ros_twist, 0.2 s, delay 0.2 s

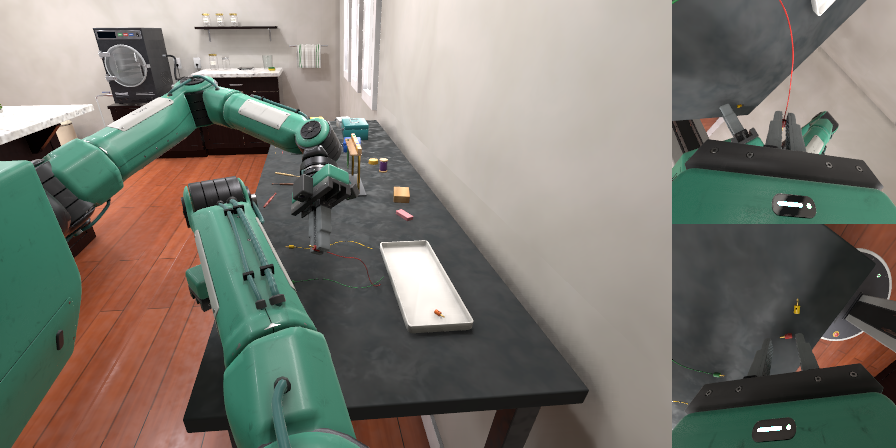R 380 109 28, 0 1 -100, -83 -56 0, 34. L 515 152 136, -9 -83 -56, 56 -50 66, 7. Camera 479 -327 436, 11 87 -48, 99 -13 -1

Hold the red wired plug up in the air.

right_twist: {linear: {x: 0.004, y: -0.011, z: -0.018}, angular: {x: -0.04, y: 0.03, z: 0.04}}
right_gripper: {position: 0.033}
left_twist: {linear: {x: 0.000, y: -0.001, z: 0.000}, angular: {x: 0.00, y: 0.00, z: 0.00}}
left_gripper: {position: 0.000}
